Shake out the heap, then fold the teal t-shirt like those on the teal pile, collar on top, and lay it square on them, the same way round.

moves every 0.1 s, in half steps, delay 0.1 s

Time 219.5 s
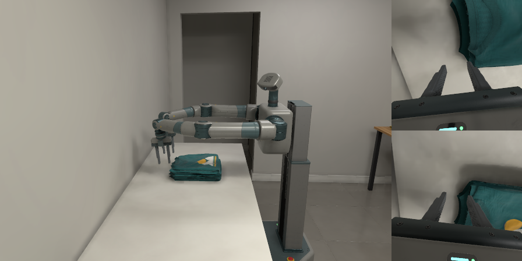C515 R452676741507600498599492493056e523605785 L449676691508600501599493493056e513604638

R537408498 L537410498
R541412497500500504506 L539412498502500506506
R541420497500500504500 L539420498500500504500
R538430499502500506504 L538428497500500504504e513460468
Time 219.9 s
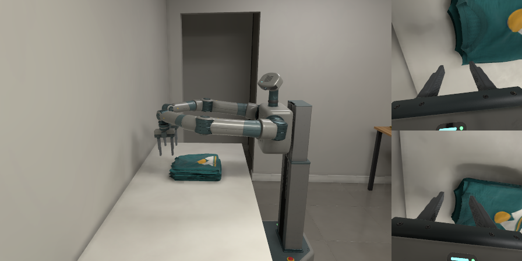C515 R457663741504600498600496493068e525598791 L453663691504600501600496493068e514598632

R532442498502500506500 L534442497500500504500e511462476
R526456500500500504500 L527454497500500504500e508470483
R518472498499500503500 L516472499500500504500
L509486499
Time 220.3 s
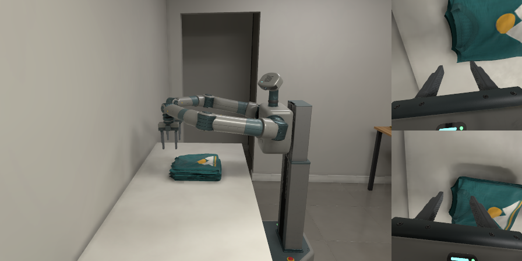C515 R462653741501600499600499493072e527592796 L459653690501600502600499493072e516591626

hold
hold
hold
hold
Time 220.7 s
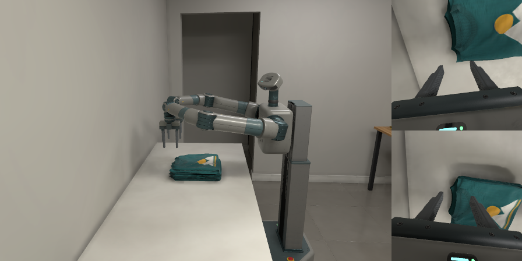C515 R463651740500600498600500493072e528591797 L459651690500600502600500493072e516590625

hold
hold
R504498500
hold
L504496500
R503496501
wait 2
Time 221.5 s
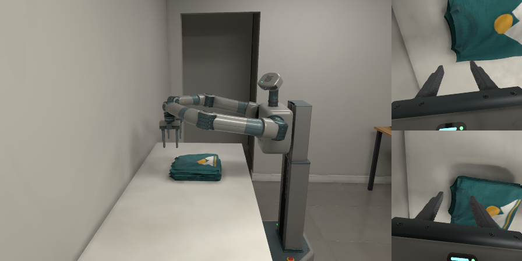C515 R463651740500600498600500493072e528591797 L460651690500600502600500493072e516590625

hold
R522492500499500503503 L521492496500500500504
R546486501499500503509 L545486492499500503510
R578476502500500504500 L575476487500500504500
R600468504500500504507 L600470485500500507506
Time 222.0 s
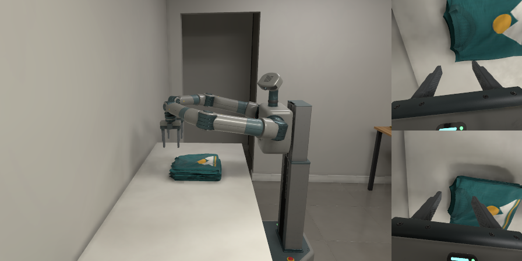C515 R465651740499600498600501493081e529591799 L462651689500600502600500493082e517590623

R615464504500500507500 L612466482502500506500e527474430
R619464504500500507506 L618466481500500504506e529474434
R620466506 L618466481500500504500e531472437
R620466506500500504506 L618466481500500504507
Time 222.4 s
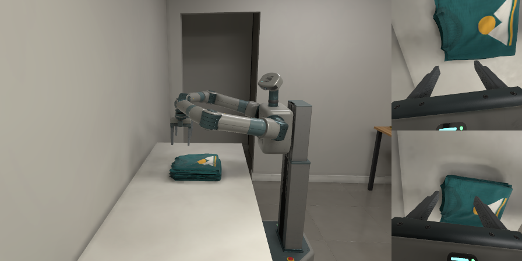C515 R482646741495600498600505493094e534587811 L478645687495600502600505493094e521586611

R620466506500500504500 L618466481500500504500
R620464506500500504506e537470545 L618466481500500504506
R620464506500500504500e537464538 L618464481500500504500
R620464506500500504506 L618464481499500506506
